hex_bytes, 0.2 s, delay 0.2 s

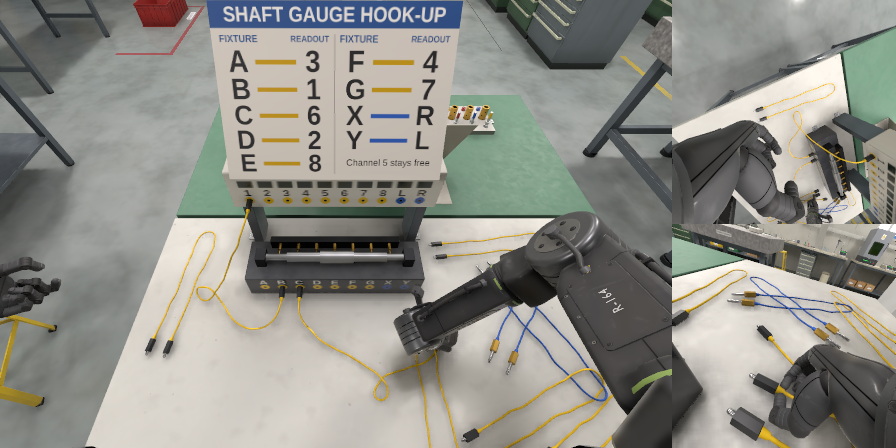R 235 755 266, -7 90 42, 98 14 -14, 1, tips 15 27 91, 16 45 91, 5 37 62, -8 34 55, -18 33 50. L -441 439 236, 92 16 36, 17 -98 -1, 23, tips 13 -15 90, 14 -64 91, 5 -36 63, -8 -34 56, -18 -33 50. Base. Head 0 53. Camera 753, 0 80 61, 100 0 0

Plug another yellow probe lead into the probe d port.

8487E475E800800800FFF80C89A7B981B7747B78017FF7D88008007DF7FD8007E68047FE802800800800B67800800800800800800800800800800800800800800800800800800800800
